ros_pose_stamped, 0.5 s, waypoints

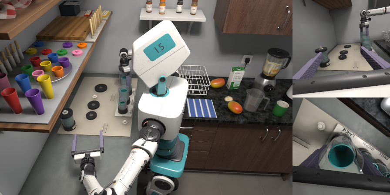R 443 -448 126, -1 0 -100, -63 78 0, 97. L 422 172 188, 47 -88 0, -88 -47 0, 128. Base. Camera -104 815 1105, 22 -74 -64, -96 -29 1
right_pose: {position: {x: 0.4433, y: -0.4475, z: 0.1256}, orientation: {x: 0.335, y: -0.942, z: 0.001, w: 0.005}}
right_gripper: {position: 0.0972}
left_pose: {position: {x: 0.4222, y: 0.1719, z: 0.1880}, orientation: {x: 0.605, y: -0.365, z: 0.607, w: 0.363}}
left_gripper: {position: 0.1280}
base: {forward: 0.0000, left: 0.0000, turn_left: 0.000}

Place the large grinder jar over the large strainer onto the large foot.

right_pose: {position: {x: 0.4432, y: -0.4474, z: 0.1237}, orientation: {x: 0.296, y: -0.955, z: 0.002, w: 0.004}}
right_gripper: {position: 0.1122}
left_pose: {position: {x: 0.4225, y: 0.1718, z: 0.1879}, orientation: {x: 0.605, y: -0.365, z: 0.607, w: 0.364}}
base: {forward: -0.0001, left: 0.0001, turn_left: 0.000}
